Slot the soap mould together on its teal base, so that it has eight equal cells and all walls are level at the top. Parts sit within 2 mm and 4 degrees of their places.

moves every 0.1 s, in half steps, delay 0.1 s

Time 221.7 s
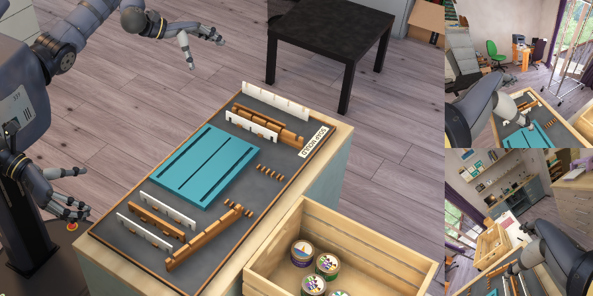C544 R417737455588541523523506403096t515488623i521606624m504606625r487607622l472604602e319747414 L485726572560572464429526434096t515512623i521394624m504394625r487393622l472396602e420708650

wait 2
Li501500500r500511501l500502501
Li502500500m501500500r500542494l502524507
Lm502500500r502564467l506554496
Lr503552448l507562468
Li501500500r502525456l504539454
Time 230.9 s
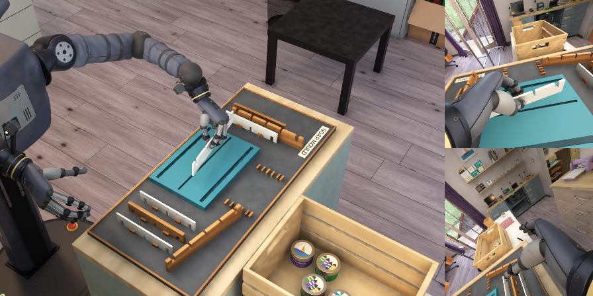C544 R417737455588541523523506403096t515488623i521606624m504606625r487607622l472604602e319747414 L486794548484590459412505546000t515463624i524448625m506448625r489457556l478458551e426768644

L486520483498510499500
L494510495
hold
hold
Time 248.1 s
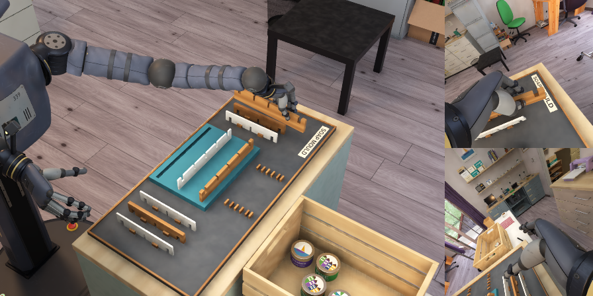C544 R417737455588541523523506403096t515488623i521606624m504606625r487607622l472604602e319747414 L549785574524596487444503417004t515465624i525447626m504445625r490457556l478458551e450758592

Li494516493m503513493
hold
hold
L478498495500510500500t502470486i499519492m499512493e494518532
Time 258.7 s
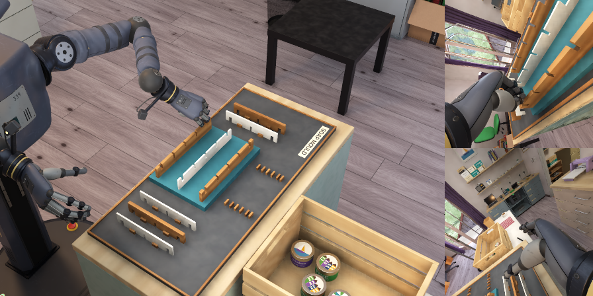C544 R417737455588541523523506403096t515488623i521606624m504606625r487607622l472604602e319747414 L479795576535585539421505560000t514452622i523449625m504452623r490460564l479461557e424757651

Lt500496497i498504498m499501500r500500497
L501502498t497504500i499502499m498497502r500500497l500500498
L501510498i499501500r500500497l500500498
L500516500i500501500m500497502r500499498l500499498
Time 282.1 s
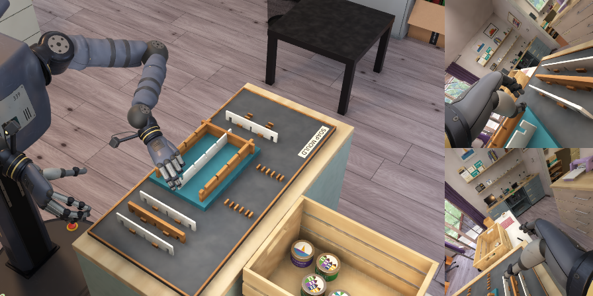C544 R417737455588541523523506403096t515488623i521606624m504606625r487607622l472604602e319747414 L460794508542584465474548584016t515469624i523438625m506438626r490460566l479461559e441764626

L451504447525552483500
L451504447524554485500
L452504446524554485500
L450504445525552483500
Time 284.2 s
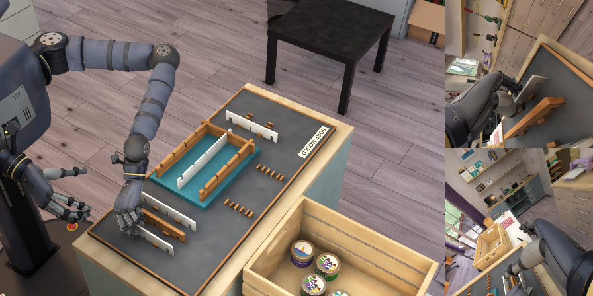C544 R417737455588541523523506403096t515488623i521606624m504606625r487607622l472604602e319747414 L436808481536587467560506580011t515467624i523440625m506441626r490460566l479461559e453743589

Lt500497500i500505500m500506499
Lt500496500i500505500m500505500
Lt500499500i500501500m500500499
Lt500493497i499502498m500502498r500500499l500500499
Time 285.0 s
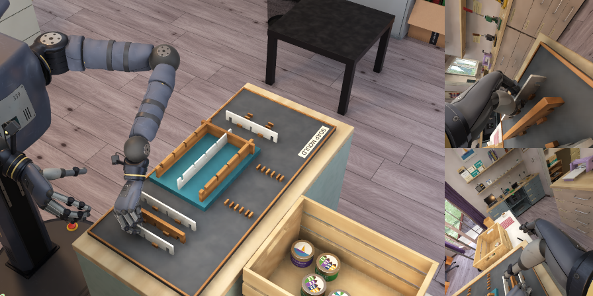C544 R417737455588541523523506403096t515488623i521606624m504606625r487607622l472604602e319747414 L436809481536587467560506580001t515462624i523446625m506446625r490460564l479460557e453743589

L500478500r500500497l501499498
L501456503r500500497l501499498
L508448517t501490497r500500497l500500498
L518448534
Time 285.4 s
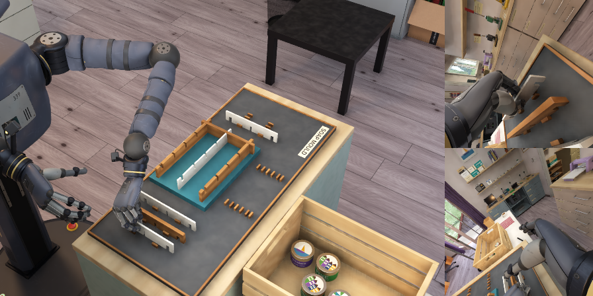C544 R417737455588541523523506403096t515488623i521606624m504606625r487607622l472604602e319747414 L437805481536587467560506580001t515462624i524446625m506447625r490460561l479460555e453740590

L534456561r500499497l500500498
L548466583
L554474594t501488496i499506498l500499498
L554478594t501487495i499507497m500507497r499499499e475494599
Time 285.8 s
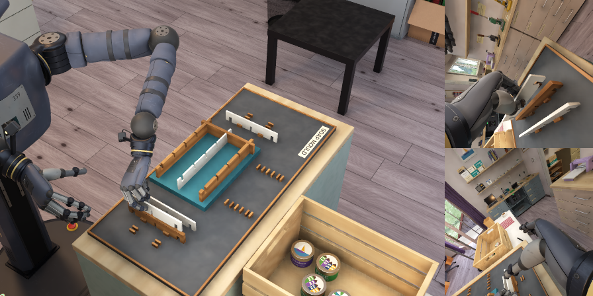C544 R417737455588541523523506403096t515488623i521606624m504606625r487607622l472604602e319747414 L443794494536587467560506580001t515462624i524446625m506447625r490459558l479459552e452734604

L554482594t501485494i498508497e470500592
L554484594i498507497m500508496r499499499e465506587
L556484595r500498499
L556486595
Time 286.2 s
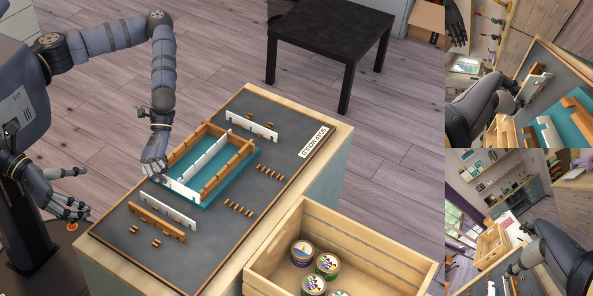C544 R417737455588541523523506403096t515488623i521606624m504606625r487607622l472604602e319747414 L455790515536587467560506580000t515462624i523446625m506447625r490458557l478459551e445734626

L553492592
L548500583
L535510559t501488496i499506498m499506497
L518518532t501491497i499505498m499505497
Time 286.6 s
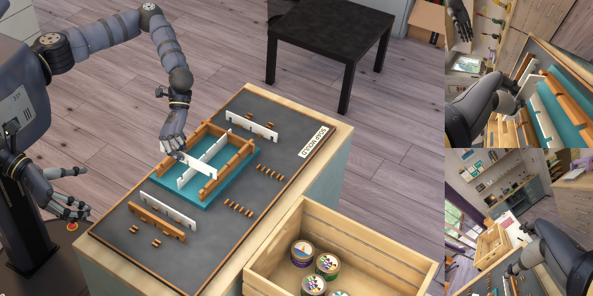C544 R417737455588541523523506403096t515488623i521606624m504606625r487607622l472604602e319747414 L467788535535587466560506580000t515462623i523446625m507447625r490457556l478459551e437737640

L508514512
hold
hold
hold
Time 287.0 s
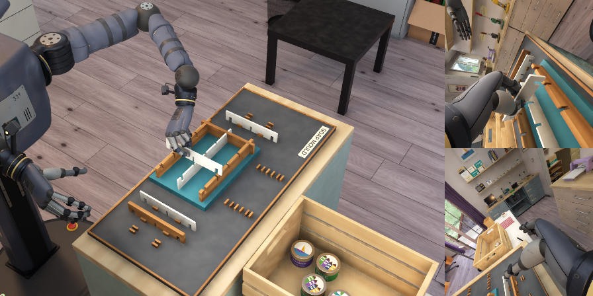C544 R417737455588541523523506403096t515488623i521606624m504606625r487607622l472604602e319747414 L469791539535587467560506580001t515462624i524446625m506447625r490457556l478459551e435738642

L500500500
L500502500501502498500
L501508498500504496500
L500512496499506493500
L499516497
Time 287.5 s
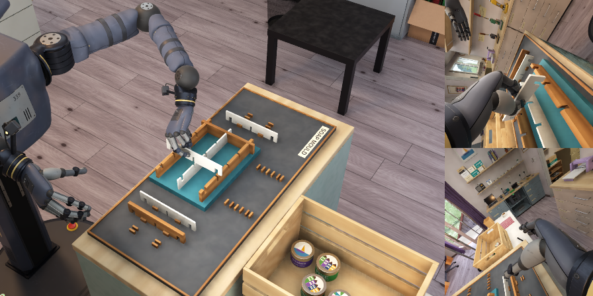C544 R417737455588541523523506403096t515488623i521606624m504606625r487607622l472604602e319747414 L469792539536587466561505579001t515462624i524446625m506447625r490457556l478459551e435739642

L500520500e503498497
L500524500
L500524500
L500526500
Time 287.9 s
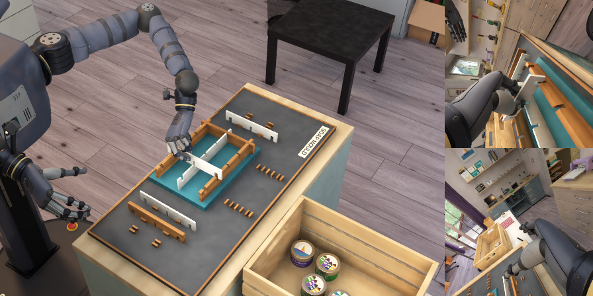C544 R417737455588541523523506403096t515488623i521606624m504606625r487607622l472604602e319747414 L469796538538586465563504578001t515462624i524446625m506447625r490457556l478459551e436739642

L500522500t502489496
L499514502t502488496m500507497
Lt502486495i499506498
Lt502485495i498507498
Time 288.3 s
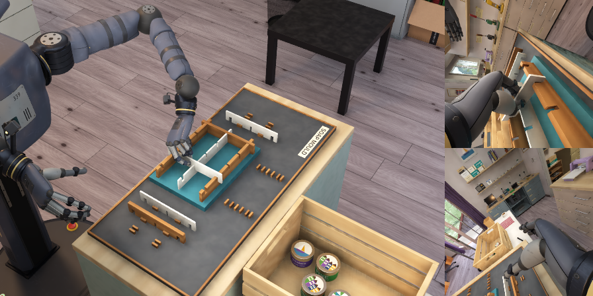C544 R417737455588541523523506403096t515488623i521606624m504606625r487607622l472604602e319747414 L469800538538586465563504578000t515462624i523446625m506447625r490457556l478459551e436740641

Lt501490497i499505499m499505498
Li499505498
L501500503m499506497
L502502505501502503500
hold
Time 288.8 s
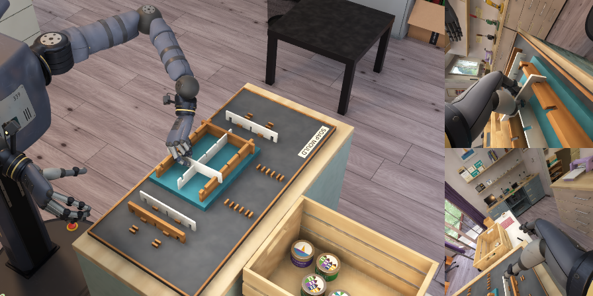C544 R417737455588541523523506403096t515488623i521606624m504606625r487607622l472604602e319747414 L469800539538586465563504578001t515462624i524446625m506447625r490457556l478459551e436740641

L501504503502500501500t502489496i498506497
L499504497502498501500t502487495i498507497m499507496
L499502493501500503500t502486495i498508497m499508496
L499502493501500503500t502488496i499506498m499507497
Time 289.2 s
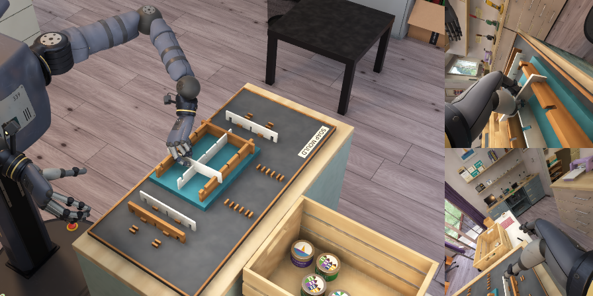C544 R417737455589541523523506403096t515488623i521606624m504606625r487607622l472604602e319747414 L469801539536587466563504578000t515462624i523446625m506447625r490457556l478459551e436740641

L500504496t501489497i499505499m500505498
L503504499502500501500t502487496i499505498m500506498
L504508502t502485495i499506498m500506497
L504516502t502485494i499507497m499507496
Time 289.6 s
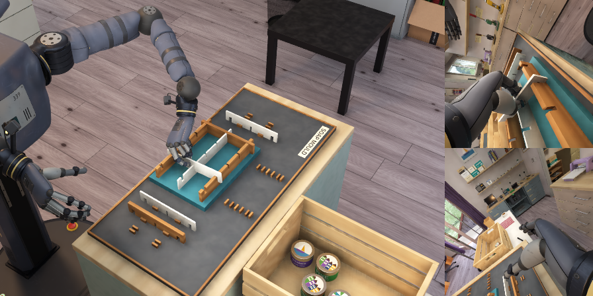C544 R417737455588541523523505403096t515488623i521606624m504606625r487607622l472604602e319747414 L469801538535587467563504578000t515462624i523447625m506447624r490457556l478459551e437740640

L502524501
L502522501
hold
L500506500
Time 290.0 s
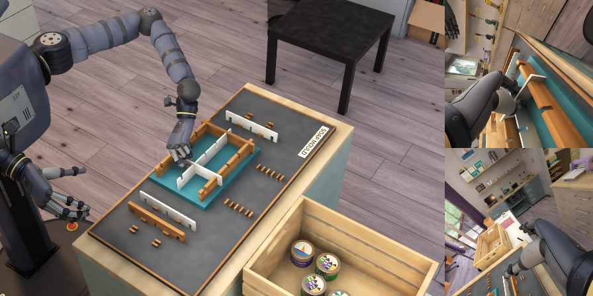C544 R417737455589541523523506403096t515488623i521606624m504606625r487607622l472604602e319747414 L469804538535588467563504578000t515462624i524446625m506447624r490457556l478459551e437741640

hold
Lt501489496i499505498m500506498
L500502500t501496499i500502499m500502499
L500500500t500501500i500499500m500499500
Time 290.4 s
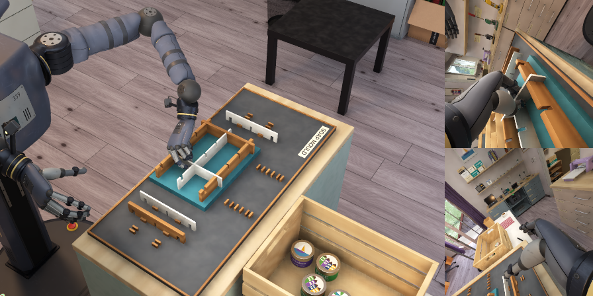C544 R417737455589541523523506403096t515488623i521606624m504606625r487607622l472604602e319747414 L469804538535588467563504578000t515462624i524447625m506447624r490457556l478459551e437741640

Lt500502500i500498500m500498500
Lt500503500i500497500m500497500
Li500497500m500497500
hold
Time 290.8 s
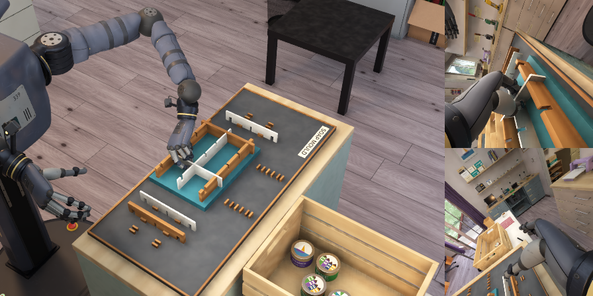C544 R417737455588541523523506403096t515488623i521606624m504606625r487607622l472604602e319747414 L469804538535588467563504578006t515465624i524444625m506444625r490457556l478459551e437741640

L500496500t500503500i500495500m500495500r500502503l500500503
L500476500t500505500i500493500m500493500l500501503
L498452499r500502507l501502506
L491428485r500500504l500501504
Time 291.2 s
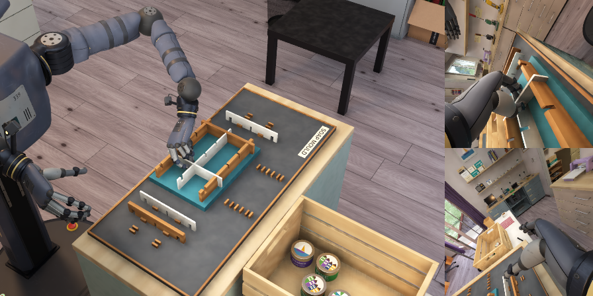C544 R417737455588541523523506403096t515488623i521606624m504606625r487607622l472604602e319747414 L470801538535588467563504578016t515469624i524438625m506438625r490459559l478459554e437741640

Re500500500 L480418467r500501503l500500503e509472489
L466438439r500500502l500500502e521474472
L454470416499498502500m500499500r500500502e533482451
L449500405r500500502e538486434
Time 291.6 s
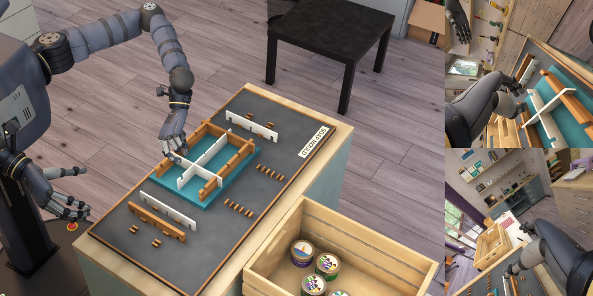C544 R417737455589541523523505403096t515488623i521606624m504606625r487607622l472604602e319747414 L464786529535588467563504578020t515470624i524436625m506436625r490459563l478460558e439736637

L447518404498498499500r500500502l501500501e539486423
L448526406498498499500
L448528406497498501500
L448534411l500501501
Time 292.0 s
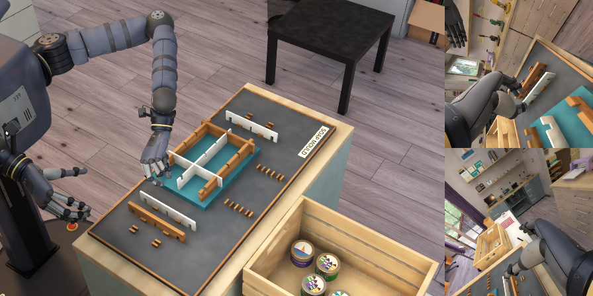C544 R417737455588541523523506403096t515488623i521606624m504606625r487607622l472604602e319747414 L453790508535588467562505579020t515470624i524436625m506435625r490459565l479460559e447733621

L453534420
L467532441500498500500
L481526465e507504459
L491514487e503500479
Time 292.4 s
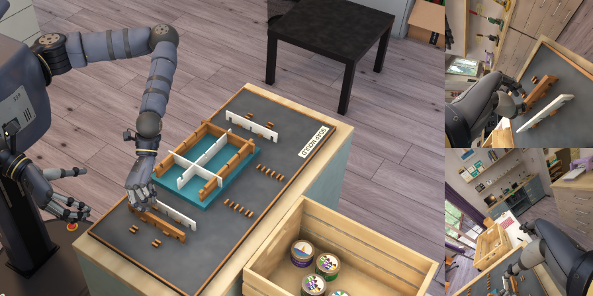C544 R417737454588541523523506403096t515488623i521606624m504606625r487607622l472604602e319747414 L445797493535588467561505579020t515471624i524436625m506435625r490459566l479461560e452734603

hold
hold
hold
L502520501
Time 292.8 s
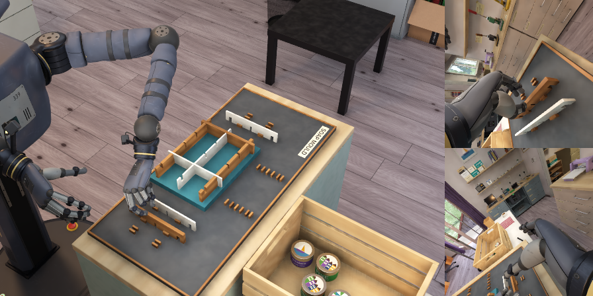C544 R417737455588541523523506403096t515488623i521606624m504606625r487607622l472604602e319747414 L443799492535588467560505580020t515471624i524436625m506435625r490459566l479461560e452734601

L503540499497500501500
L500546500
L502538501t500498500i500503500m500503500
L500522500t500497500i500504500m500504500
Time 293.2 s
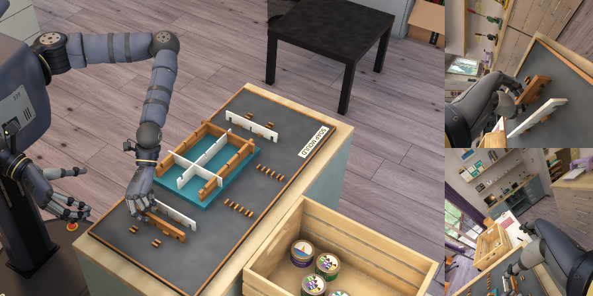C544 R417737455588541523523506403096t515488623i521606624m504606625r487607622l472604602e319747414 L444806492535587466560506579020t515471624i524436625m506435625r490459566l479461560e453738600

L500510500i500504500
Lt500497500i500504500m500504500
Li500504500m500504500
Lt500497500i500504500m500504500
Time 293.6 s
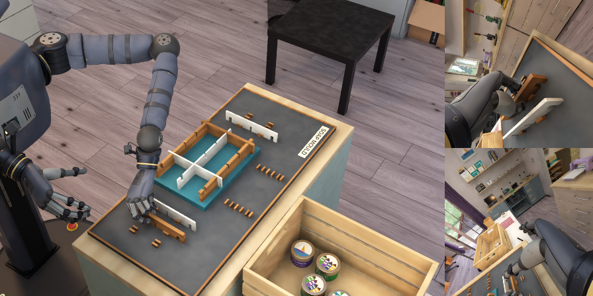C544 R417737455588541523523506403096t515488623i521606624m504606625r487607622l472604602e319747414 L444809492535587466560506579012t515467624i524441625m506440625r490459566l479461560e453740600

Li499505500m500504500
Lt500497500i499505500m500504500
Lt499500500i499501500m500500499
Lt500493498i499503498m500502498r500500499l500499499
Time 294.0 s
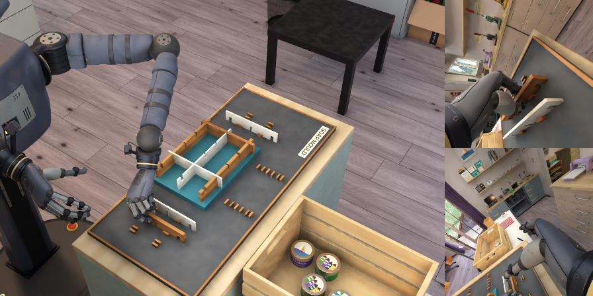C544 R417737455588541523523506403096t515488623i521606624m504606625r487607622l472604602e319747414 L444808491535587466560506579008t515466624i524444626m506443625r490459566l479461560e453740600

Lt501487495i499505497m500505497r500500497l501500497
L500500500t502483494i499508497m499507497
Lt502485495r500500497l501499497
L498488499r500500497l501500497
L500468500i498508497
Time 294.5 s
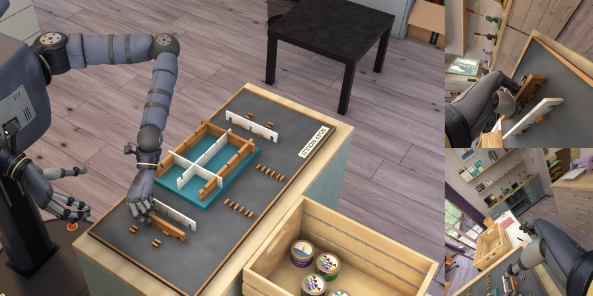C544 R417737455588541523523506403096t515488623i521606624m504606625r487607622l472604602e319747414 L444809492535587466560506579005t515464623i524444625m506444624r490459563l479461557e453740600

L505450509r500500497l500500498
L509442524l500500498e495462531
L521444547
L532452569r500499497l500499498
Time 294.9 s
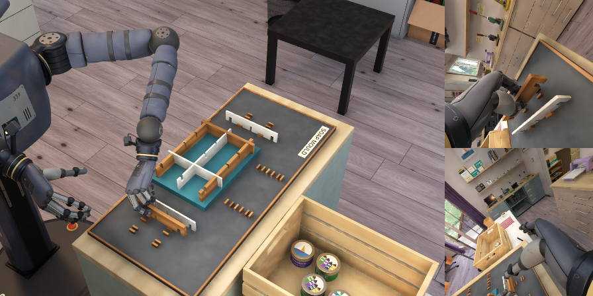C544 R417737455588541523523506403096t515488623i521606624m504606625r487607622l472604602e319747414 L445799494535587466560506579005t515464624i524444625m506444624r490460559l479461554e452735603

L540462586
L543470594
L544476592
L542484587503500499500r499499499l500499499e463508578
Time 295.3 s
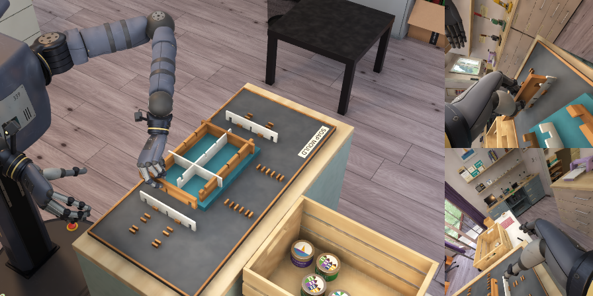C544 R417737455588541523523506403096t515488623i521606624m504606625r487607622l472604602e319747414 L453790511535587466560507579005t515464624i524444625m506444624r490459557l479460552e447734622

L533498568e471506555
Re500498500 L521514542e482504529
L509518519
L505508504
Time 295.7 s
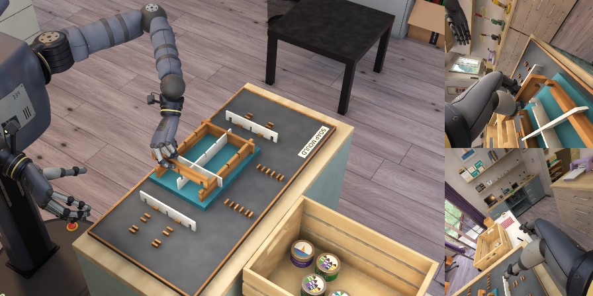C544 R417737455588541523523505403096t515488623i521606624m504606625r487607622l472604602e319746414 L460790526535587467560506579005t515464624i524444625m506444624r490458556l478459551e440735635

hold
hold
hold
L500506500496500498500
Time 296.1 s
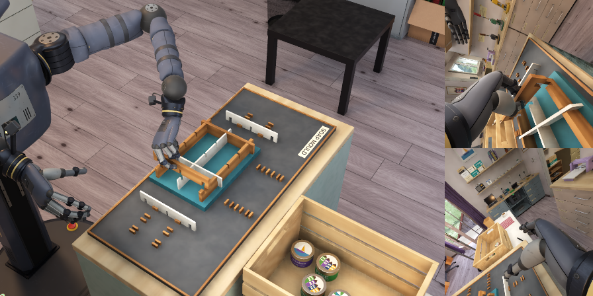C544 R417737455588541523523506403096t515488623i521606624m504606625r487607622l472604602e319747414 L460791527535588467560505579005t515464624i524444625m506444624r490458556l478459551e440736635

L500512500494502499500
L499516502
L500520500
L500524500
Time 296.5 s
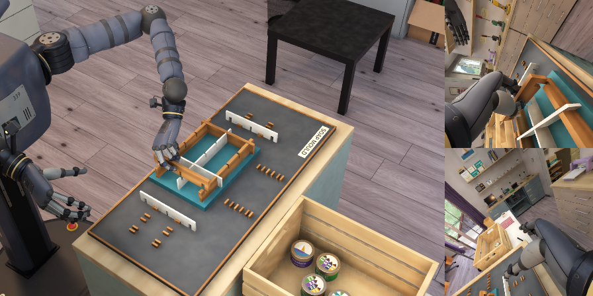C544 R417737455588541523523506403096t515488623i521606624m504606625r487607622l472604602e319747414 L461794527535586464561508579005t515464624i524444625m506444624r490458556l478459551e440737636

L500526500
L500524500
L499520502
L499512502
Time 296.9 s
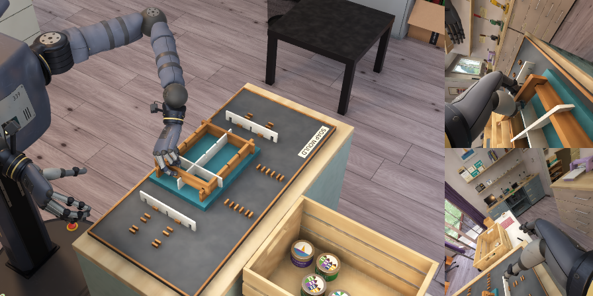C544 R417737455588541523523506403096t515488623i521606624m504606625r487607622l472604602e319747414 L461798527535586464561507579005t515464624i524444625m506444624r490458556l478459551e440739635

L499508502500500500500
hold
hold
L500506504
L501506507
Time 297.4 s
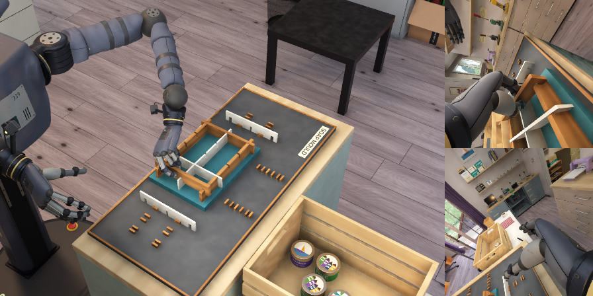C544 R417737455588541523523506403096t515488623i521606624m504606625r487607622l472604602e319747414 L461799526536586464561508579005t514464624i524444625m506444624r490458556l478459551e440739635

L502502505501500503500
hold
L500504500
L498504495502500501500
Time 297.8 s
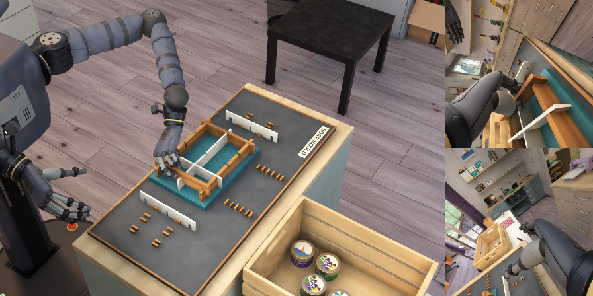C544 R417737454588541523523506403096t515488623i521606624m504606625r487607622l472604602e319747414 L461800527535587464561508579005t515463623i524444625m506443625r490458556l478459551e440740635

L498502495
L500502496502500501500
L502504501
L503506503
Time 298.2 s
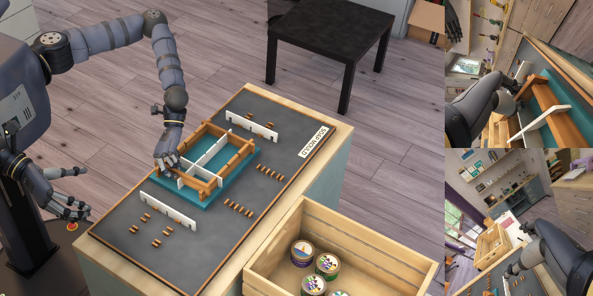C544 R417737455588541523523505403096t515488623i521606624m504606625r487607622l472604602e319747414 L461801526534587465561507579005t515464624i524444625m506444624r490458556l478459551e441740634

L501516503
L500524500
hold
L497506501
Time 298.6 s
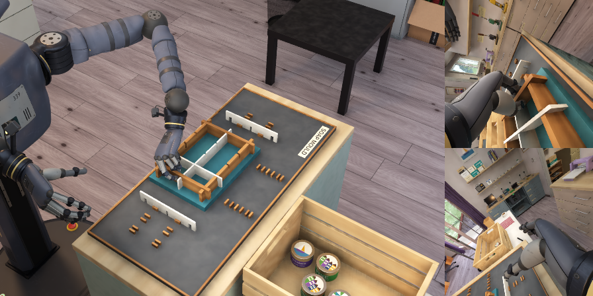C544 R417737455588541523523506403096t515488623i521606624m504606625r487607622l472604602e319747414 L461804527534587465561507579005t515464624i524444625m506444624r490458556l478459551e441741634

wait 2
L499502502t501489497i499506498m500504499r500499500
L499500502t500496499i500502499m500501499
Lt500501500i500499500m500499500r500501500
Lt500502500i500498500m500498500r500501500
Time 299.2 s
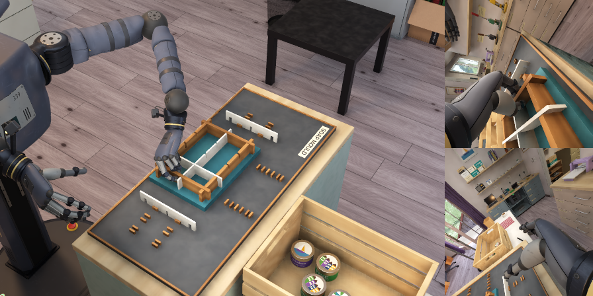C544 R417737455588541523523506403096t515488623i521606624m504606625r487607622l472604602e319747414 L461804527534587465561507579006t514464624i524443625m506443625r490457556l478459551e441741634

Lt500503500i500497500m500497500
Lt500503500
Lt500502500
L500488500t501500500i500497500m500499500r500500503l500500503
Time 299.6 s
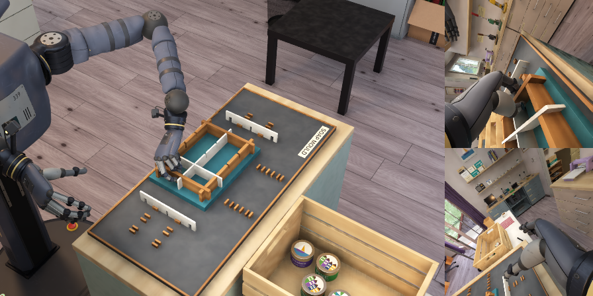C544 R417737455588541523523506403096t515488623i521606624m504606625r487607622l472604602e319747414 L461804527534587465561507579012t514467624i524441625m506440625r490458556l478459551e441741634

L500468500t501500500m500498500r500501503l500501503
L496446494r500501507l501502506e502476501
L493428481l500501503e504468491
L484436462m501499501l500500503
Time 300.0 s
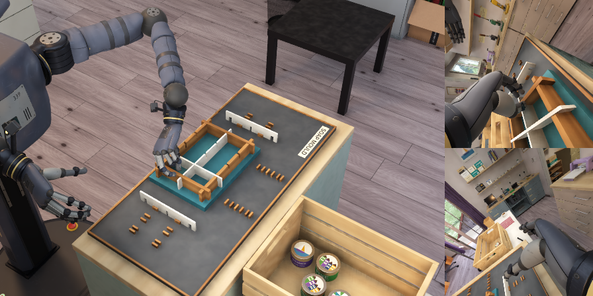C544 R417737455588541523523506403096t515488623i521606624m504606625r487607622l472604602e319747414 L460796526534587465561507579015t515468624i524438625m506438625r490460561l478460556e441738635

L474470436t500501501r500500502l500500502
L469506418503498499500r500500502
L467532413r500500502
L470540425r500500502l501500501e529494421
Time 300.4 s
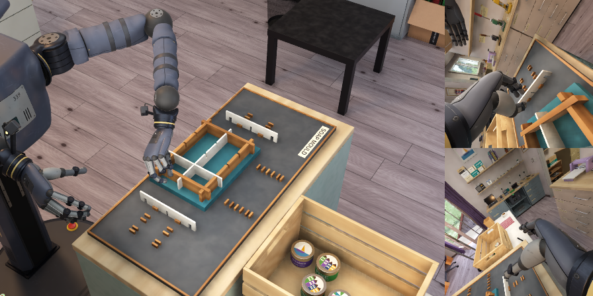C544 R417737455588541523523506403096t515488623i521606624m504606625r487607622l472604602e319747414 L455791512535588467561506579016t515469625i524438625m507437626r490460565l478460558e446734625

L478538451
L489528475
L495514491l500501501
hold
